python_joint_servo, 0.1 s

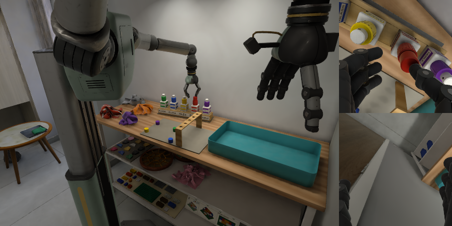R joints -27 141 25 98 -69 42 40, 516 -383 511, 0 0 -100, 0 100 0, 126, tips 0 -75 145, 23 74 147, 0 74 147, -23 74 147. L joints 49 77 -60 69 -76 -4 -103, 432 641 186, 2 0 -100, 100 -3 2, 38, tips 0 29 146, 23 -26 147, 0 -27 146, -23 -27 147. Torso joints 925. Base. Camera 289 -753 670, -2 91 -41, 100 0 -5
right.servo_j([-0.463, 2.467, 0.434, 1.714, -1.201, 0.731, 0.698])
right.gripper.move(0.126)
right.move_thumb(0.000, -0.075, 0.145)
right.move_index(0.023, 0.074, 0.147)
right.move_middle(0.000, 0.074, 0.147)
right.move_ring(-0.023, 0.074, 0.147)
left.servo_j([0.857, 1.346, -1.056, 1.203, -1.326, -0.063, -1.797])
left.gripper.move(0.038)
left.move_thumb(0.000, 0.029, 0.146)
left.move_index(0.023, -0.026, 0.147)
left.move_middle(0.000, -0.027, 0.146)
left.move_ring(-0.023, -0.027, 0.147)
torso.move(0.925)
base.move(0.000, 0.000, 0.000)

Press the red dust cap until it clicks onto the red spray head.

right.servo_j([-0.462, 2.467, 0.433, 1.714, -1.201, 0.731, 0.697])
left.servo_j([0.914, 1.281, -1.061, 1.111, -1.381, -0.098, -1.831])
left.move_thumb(0.000, 0.028, 0.147)
left.move_index(0.023, -0.026, 0.146)
